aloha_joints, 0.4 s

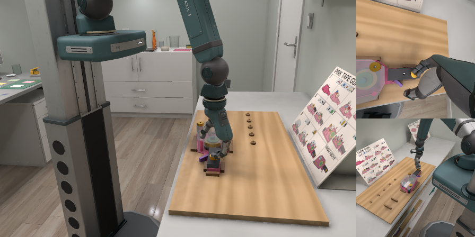R joints 13 61 98 20 12, 500 -82 97, -54 25 -81, 73 -34 -59, 51, tips 15 13 125, 23 78 125, 6 79 125. Torso joints 836. Base. Camera 771 -842 493, -41 84 -36, 90 43 -3
[0.231, 1.067, 1.714, 0.350, 0.205, 0.53, 0.015, 0.013, 0.125, 0.023, 0.078, 0.125, 0.006, 0.079, 0.125, 0.836, 0.000, 0.000, 0.000]

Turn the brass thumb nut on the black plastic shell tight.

[0.230, 1.054, 1.783, 0.301, 1.188, 0.62, 0.015, 0.013, 0.125, 0.025, 0.090, 0.125, 0.007, 0.085, 0.127, 0.835, 0.000, 0.000, 0.000]
